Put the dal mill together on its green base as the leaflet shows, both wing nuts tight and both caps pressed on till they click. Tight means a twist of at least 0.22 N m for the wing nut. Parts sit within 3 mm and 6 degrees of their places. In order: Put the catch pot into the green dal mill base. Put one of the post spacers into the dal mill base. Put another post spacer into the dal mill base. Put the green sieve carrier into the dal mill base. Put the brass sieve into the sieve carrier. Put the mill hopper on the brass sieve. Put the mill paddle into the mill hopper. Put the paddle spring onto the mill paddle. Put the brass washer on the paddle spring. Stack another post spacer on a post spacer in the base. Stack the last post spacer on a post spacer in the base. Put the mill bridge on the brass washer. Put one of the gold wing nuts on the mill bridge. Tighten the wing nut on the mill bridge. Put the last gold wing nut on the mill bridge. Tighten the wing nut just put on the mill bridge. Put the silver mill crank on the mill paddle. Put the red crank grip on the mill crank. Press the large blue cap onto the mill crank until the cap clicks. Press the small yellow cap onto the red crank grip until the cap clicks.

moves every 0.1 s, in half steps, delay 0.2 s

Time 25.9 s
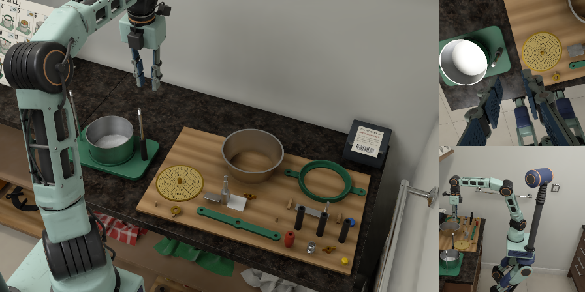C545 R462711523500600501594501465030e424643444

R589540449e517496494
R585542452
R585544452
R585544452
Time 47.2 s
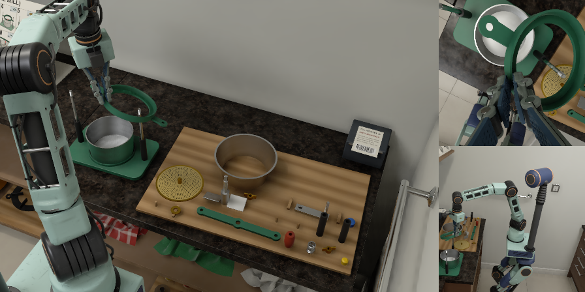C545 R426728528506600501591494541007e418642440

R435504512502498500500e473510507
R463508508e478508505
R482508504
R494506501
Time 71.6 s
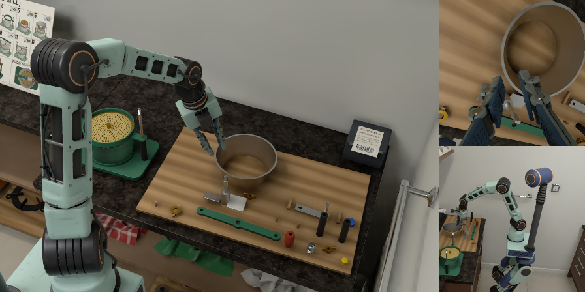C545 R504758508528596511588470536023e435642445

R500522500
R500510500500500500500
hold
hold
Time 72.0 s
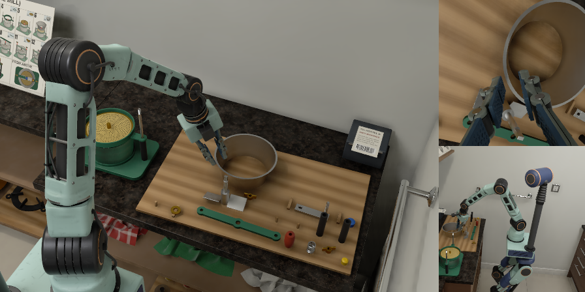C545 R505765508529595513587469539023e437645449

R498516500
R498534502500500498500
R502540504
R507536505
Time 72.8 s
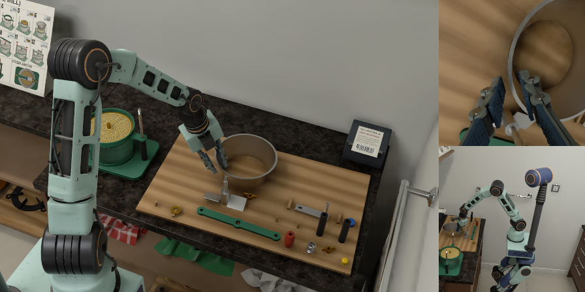C545 R506775509529595512586468539023e439649455

hold
hold
hold
R500500500500500500477
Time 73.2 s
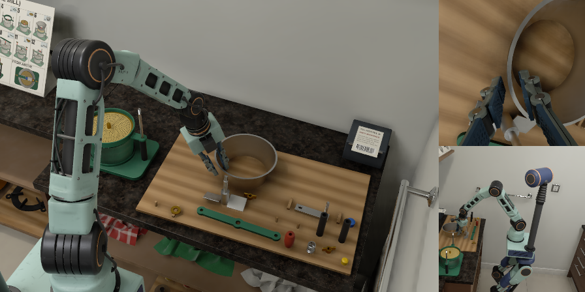C545 R507777509530595513586468539023e440650456

hold
hold
hold
hold
R498500500
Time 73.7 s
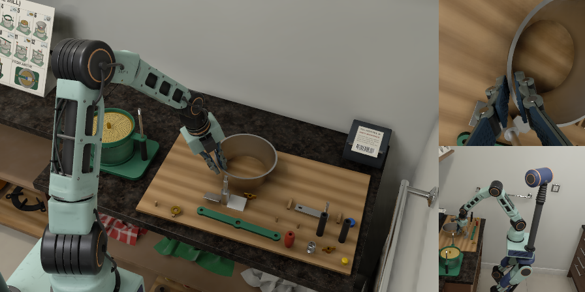C545 R507777509530595513586468539005e440650456

hold
hold
hold
R498478500
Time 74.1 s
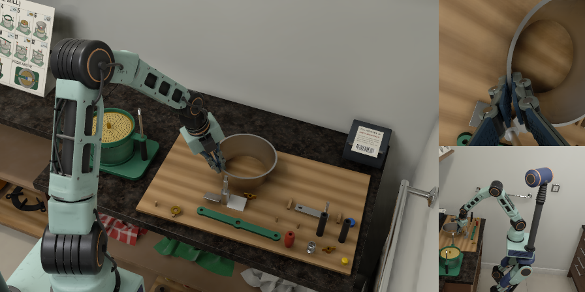C545 R507777509530595513586467538004e440650456

R494452501
R480424504e469470459
R461410509e456466449
R443410513502500498500e455468445
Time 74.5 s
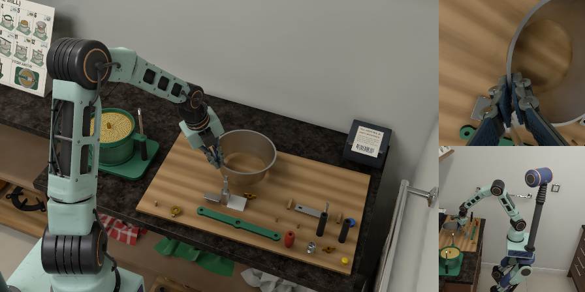C545 R506770509529595512587469539004e439648454

R433416516
R425422517
R422428519
R418432520
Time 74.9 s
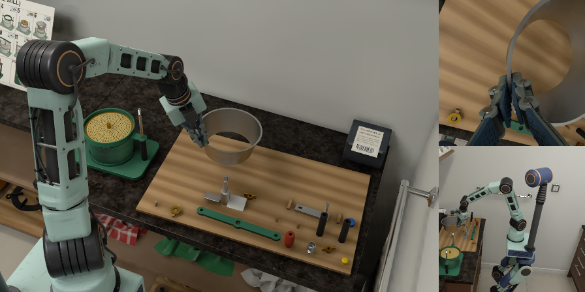C545 R493751512529595513586468539004e430641442

R412434521502500498500
R410438519
R410440521
R410440521
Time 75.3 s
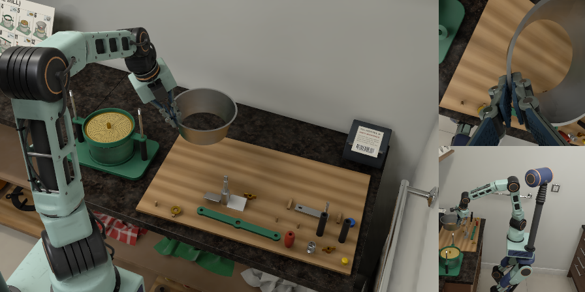C545 R474737516530594513586467539004e426637431

R408442521
R410444521
R406444521502500498500
R406448521e470506504
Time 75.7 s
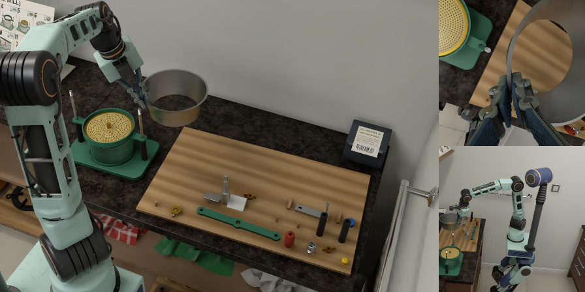C545 R454724520530594513586467539004e424636426

R404454519e463508510
R400470522
R398486522
R404516521
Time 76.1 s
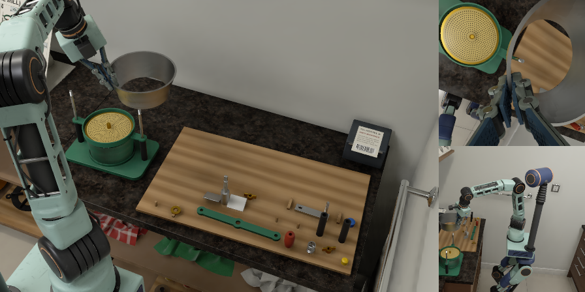C545 R433713524531594513586466538004e418637427

R412544519
R429574516
R451590512
R470596506
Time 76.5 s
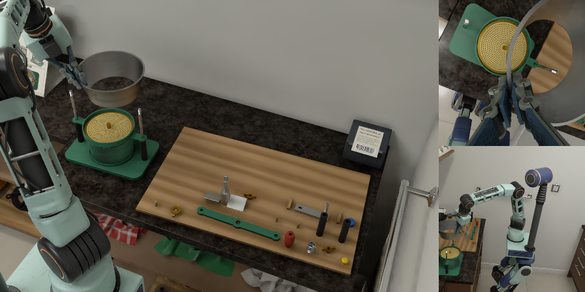C545 R413719528531594513586466538004e409641433

R484592502502500498500
R492578501e471518513
R496560500
R498540498
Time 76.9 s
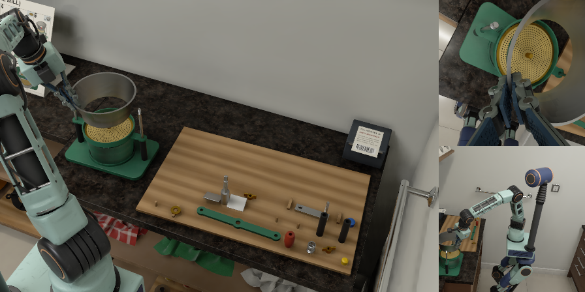C545 R407739529532594513586465538004e402645438

R500524500
R500510500
hold
hold
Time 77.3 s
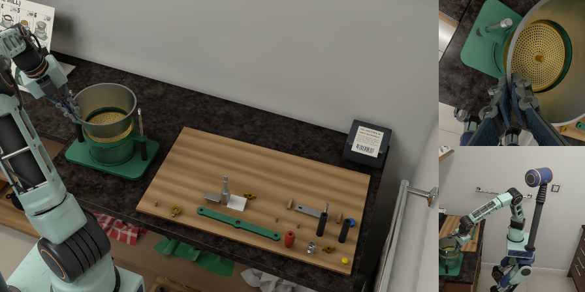C545 R406748530532594514586465538004e398648440

hold
R502500498
R502502498
R502504498500498500500
R502506498
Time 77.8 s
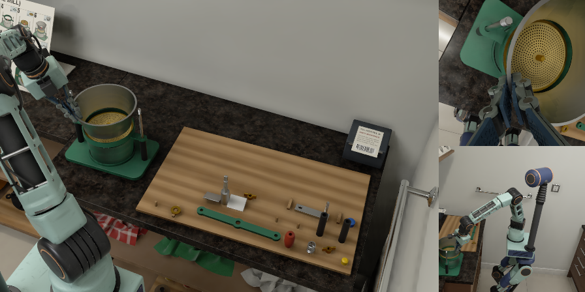C545 R407748529532594513586465538004e398648440

R502506500502500500500
R500508500
R500508498
R500510500
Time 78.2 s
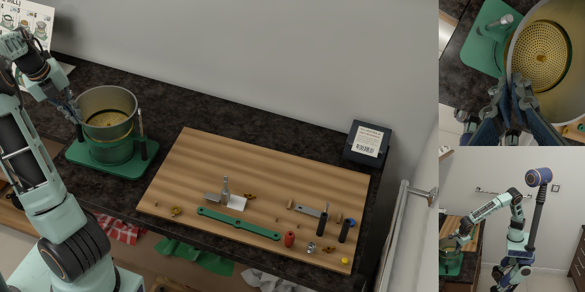C545 R407749529531594514586466538004e399648440

R500508500
R500508500
R500508500
R500508500
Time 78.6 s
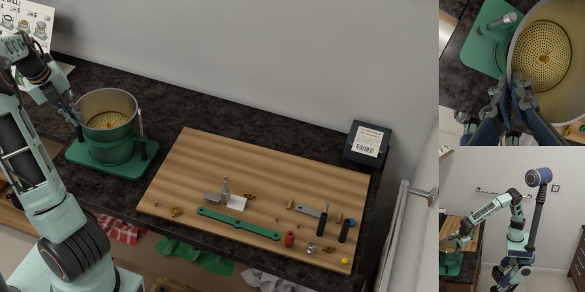C545 R407752529531594514586466538004e398648441

R500504500
R500498500
hold
hold
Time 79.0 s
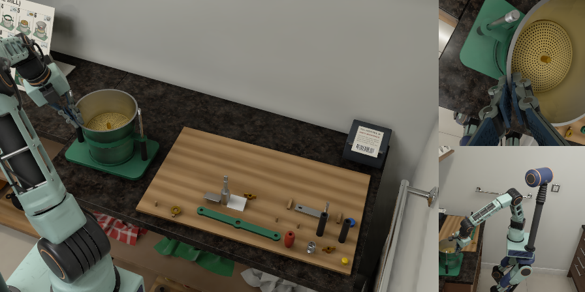C545 R407753529532594515586465538004e398649441

R500500500
hold
hold
R500500500500500500518
hold
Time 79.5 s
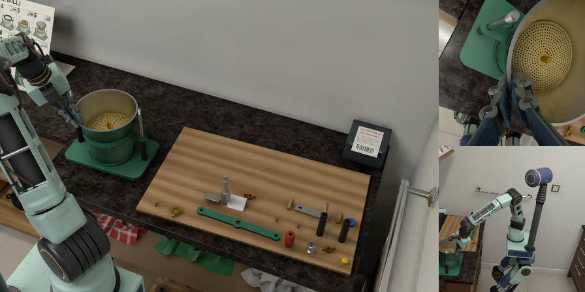C545 R407753529531594514586466538004e398649441

hold
hold
hold
R496486498
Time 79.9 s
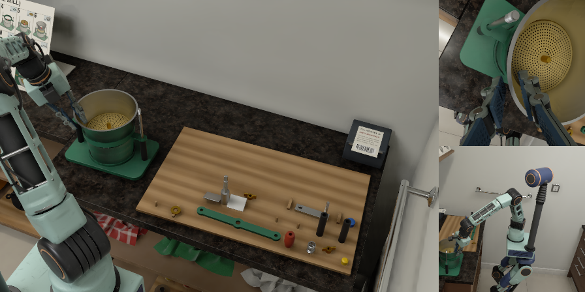C545 R407753529531594514586466538024e398649441

R489466495
R499442490498502502500
R518424486498506502500
R548430478498512504500
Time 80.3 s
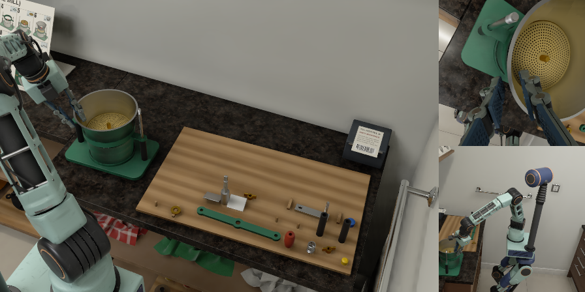C545 R406749529531594514586466538024e399647440

R575454469497516506500
R596478464495520509500
R602494464497522508500
R600504462497522508500
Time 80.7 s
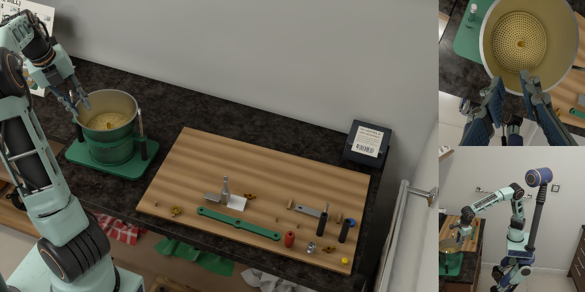C545 R415735524529595511590469532024e407641434

R602510462497522508500
R602514462497522508500e529492492
R600518462497520508500e524494497
R598520462499520508500
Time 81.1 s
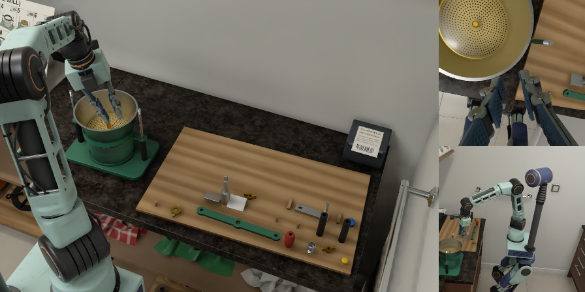C545 R438736516523597504596476517024e418638430

R600520464499522508500
R600520464499522508500
R598522464499522508500
R598522462501520508500
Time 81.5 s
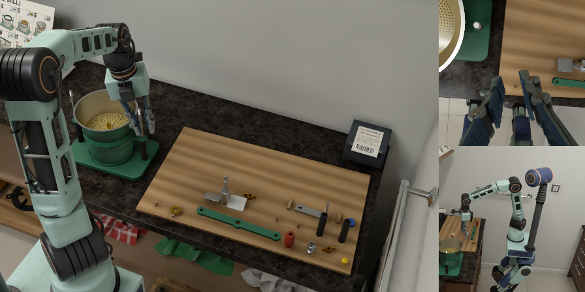C545 R460740508517599500599483502024e424637430

R598522462501520508500
R596524464501520508500
R598526464503522508500e529518541
R596526464503520508500
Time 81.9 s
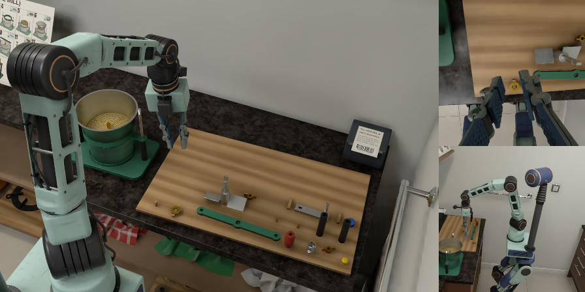C545 R481745500509600498599491486024e430638435

R589526465503518508500
R575524473503516506500
R558524479500514504500
R539522485500510502500
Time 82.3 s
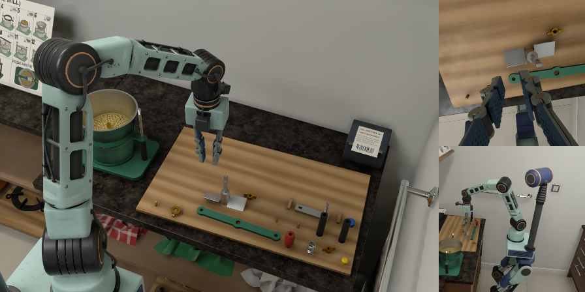C545 R502750492502600499596498471024e438642444

R521518491
R510510497
hold
hold
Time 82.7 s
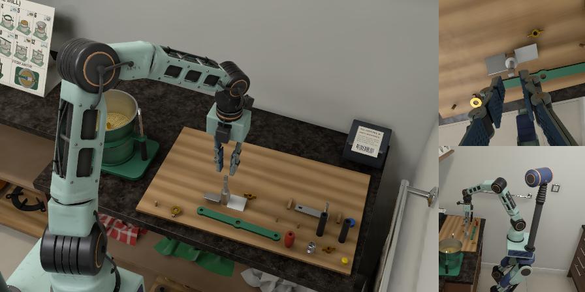C545 R512755489499600500593501464024e444645449

hold
R498512500
R496526502502498500500
R496532502
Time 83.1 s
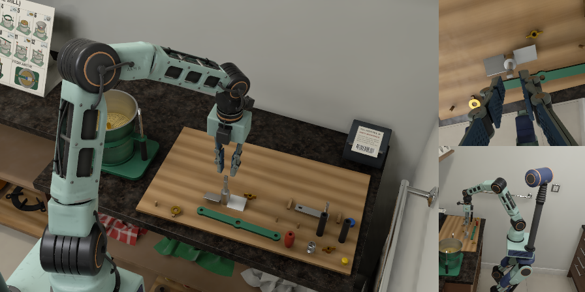C545 R512756489500600500593500464024e445646450

R500528502
R500524502
R500520500
R500512498
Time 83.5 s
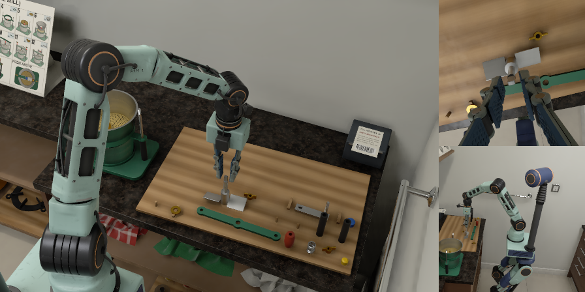C545 R511762489500600500594500465024e446647452

R500506500
hold
hold
R500500500500500500476
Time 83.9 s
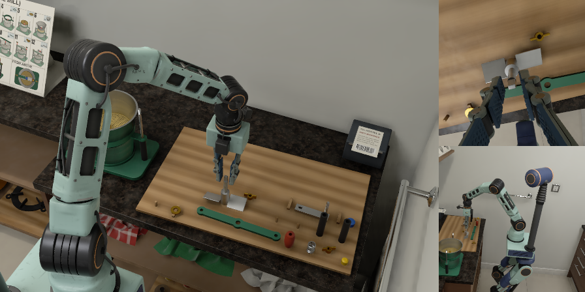C545 R511765489500600500594500465024e446648453

hold
hold
hold
hold
hold
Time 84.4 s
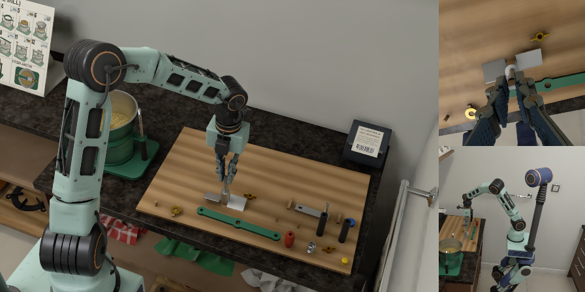C545 R511765490500600500594500465010e446648453

hold
hold
R500482498
R500462500e486490488
R498440500
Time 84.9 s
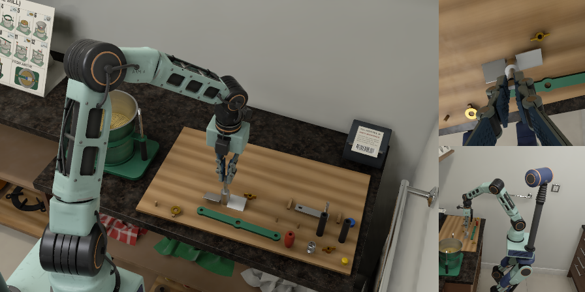C545 R511765489500600500594501465009e446648453

R495426505
R485412510
R474406515
R458408523
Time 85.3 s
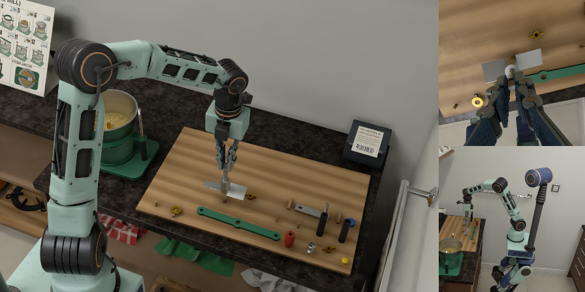C545 R510750490500600501594500465009e443645448

R449414530
R440424535
R432432540500502500500e474490481
R427440543
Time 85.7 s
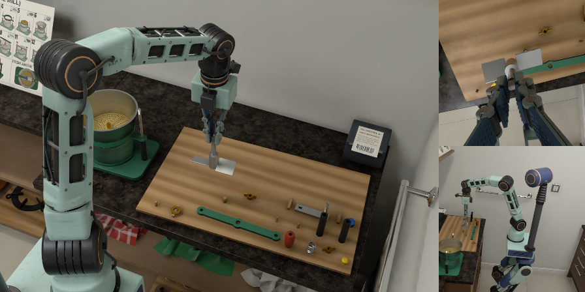C545 R501731495500600500594500465009e438640439

R423446545
R421452548
R417458550
R413464551
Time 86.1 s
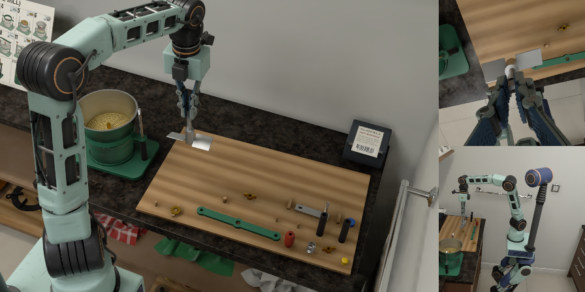C545 R485718505501600500593499464009e433638435

R415468548500500502500
R415470550
R413474551e471512526
R411482551
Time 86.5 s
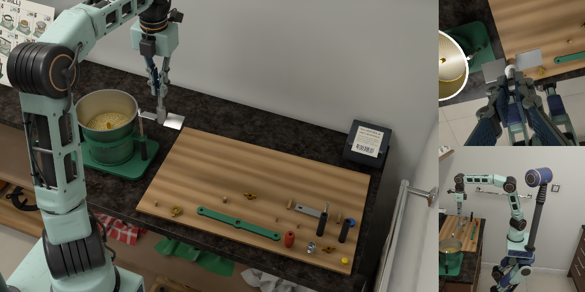C545 R466710516500600500593500464009e429638436

R412490553
R412502553
R413518551
R421540546
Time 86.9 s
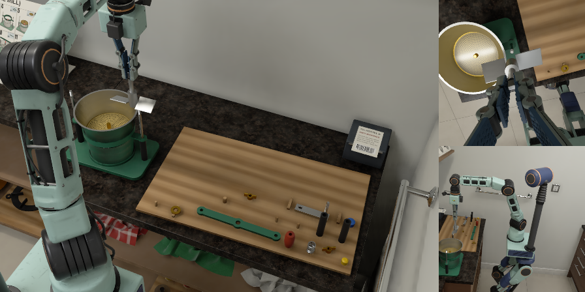C545 R446707527500600500593500464009e422641442

R432560540
R453574528
R470578518e476516517
R485570508e481512510
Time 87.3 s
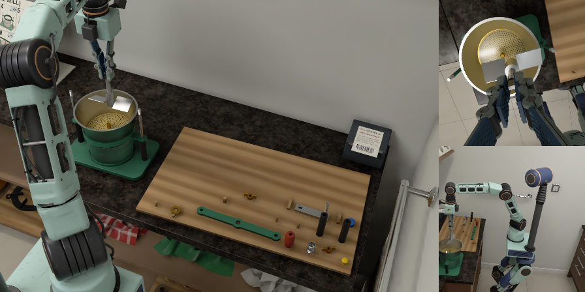C545 R430717536500600499593500464009e416647449

R492554503e491508507
R498538500e495506505
R500520500
R502508500
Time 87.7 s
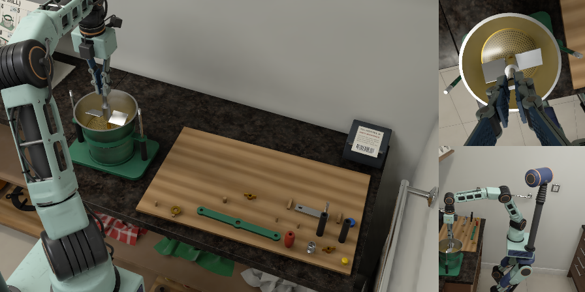C545 R427731538500600500593500464009e412650452

hold
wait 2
R498500500500500502500
R498504500
R498506502498500502500
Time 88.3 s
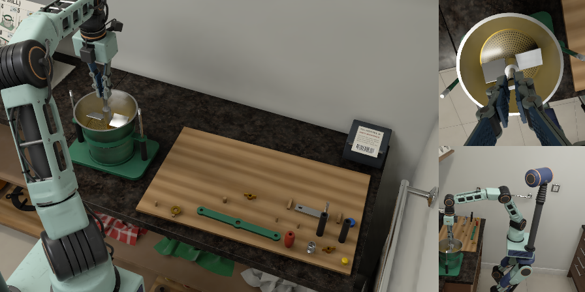C545 R427733538500600500593500464009e412650453

R498506502
R498506502
R498508500
R500508500
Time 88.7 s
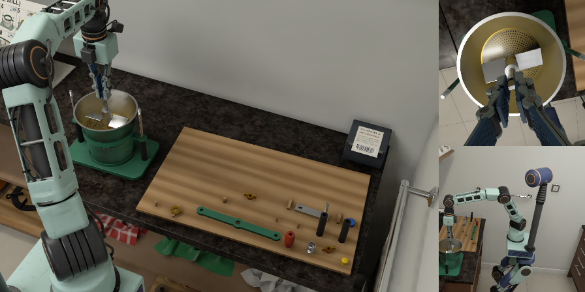C545 R427735538498600499593501464009e412651454

R500508500
R500508500
R500510500
R500510500
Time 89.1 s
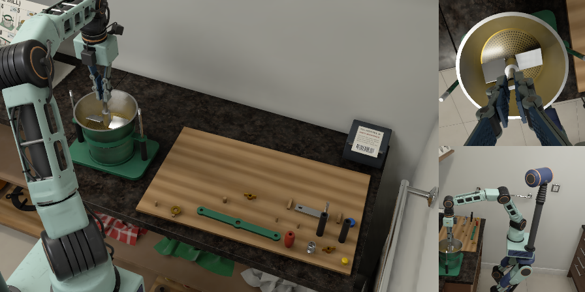C545 R426736539498600499593501464009e412651454

R500508500
R498508500
R498508500
R498508500
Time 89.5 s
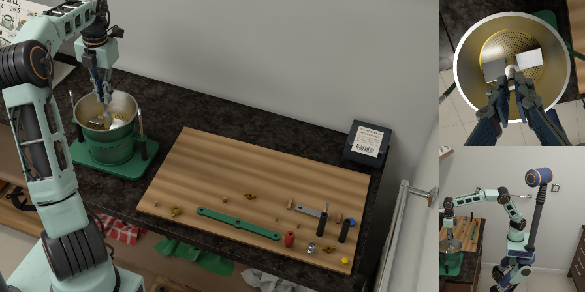C545 R427739539499600499593501464009e412651455

R500508500
R500508500
R500500500
hold
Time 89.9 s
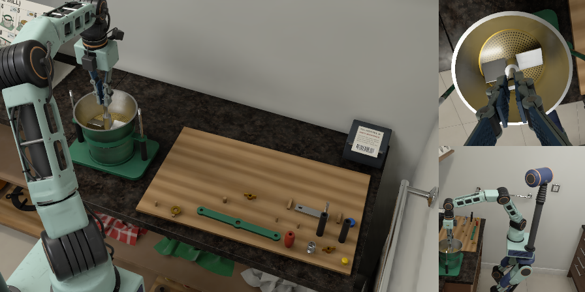C545 R426740539498600499593501464009e411652455

hold
hold
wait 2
R500500500500500500514
R500500500498500500511
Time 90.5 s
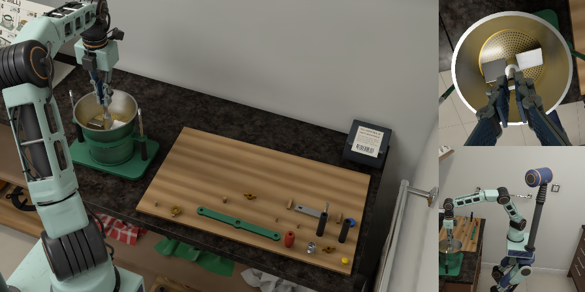C545 R426740539498600499593501464009e411652455

hold
R500500500500500500500
hold
R502484498
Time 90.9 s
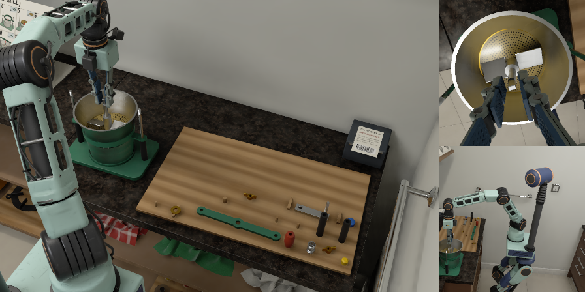C545 R426740539498600498593501464021e412652455

R504460498
R524444485500502500500
R553444468500506500513
R577464453500508500500
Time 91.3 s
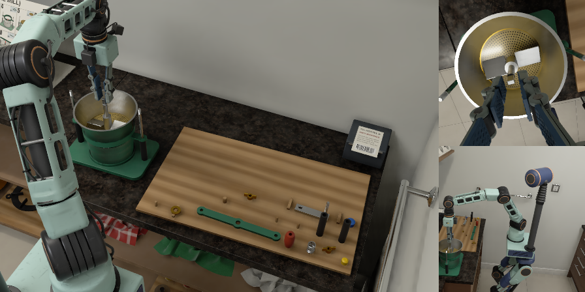C545 R427735538498600499593501464021e412651454

R588486443500510500500
R590506441498510500500
R592516441498508500500e525482473
R590522441500508498500e521486477
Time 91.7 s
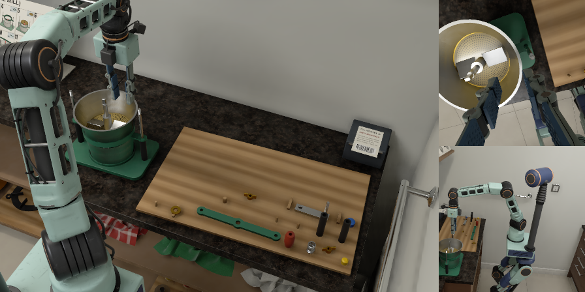C545 R444728527498600500591501458034e419644446

R588526443500510498500
R590528443500510498500
R590530443500510498500
R590532441498510500500
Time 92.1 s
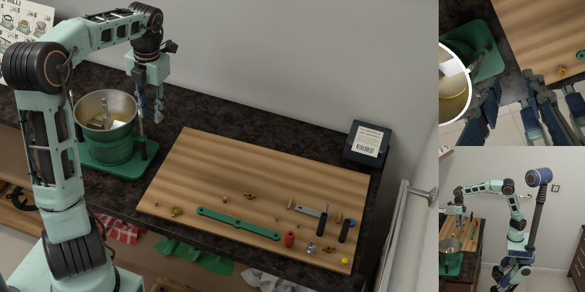C545 R464734515498600500588501452034e425641441

R588532443498508500500
R588532443500508498500
R586532443500510498500e522504512
R588532441500510498500e524508519
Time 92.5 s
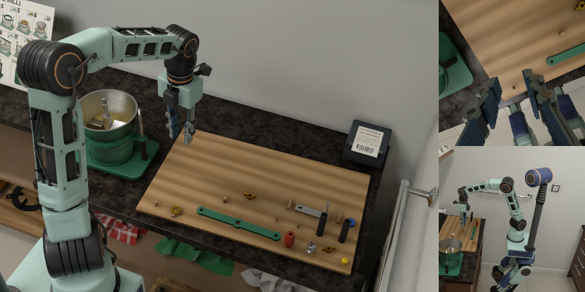C545 R484741502498600499584502446034e431640440

R590534443500510498500e531512523
R590532443500510498500
R588530443500510498500
R588532443500510498500
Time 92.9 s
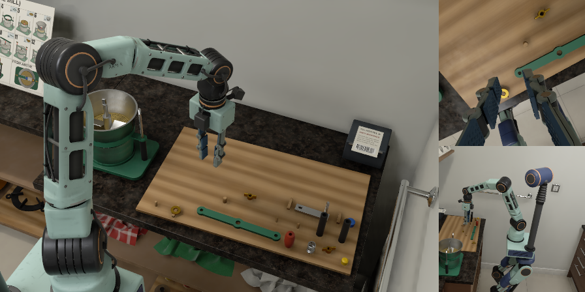C545 R503748490498600500580501440034e437642443

R588532443500508498500
R588532443500508498500
R588532441500510498500e559530525
R586532443500510498500
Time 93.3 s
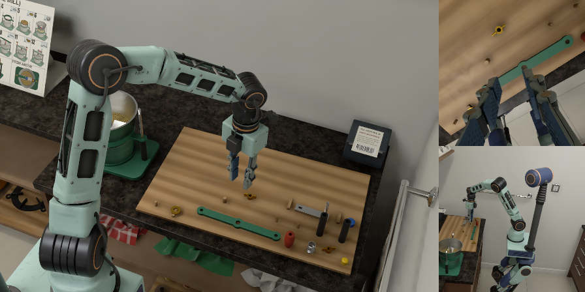C545 R523755477499600500575501434034e448646449

R586534443500510498500
R588534443500510498500
R588534443500510498500
R582536446500508498500
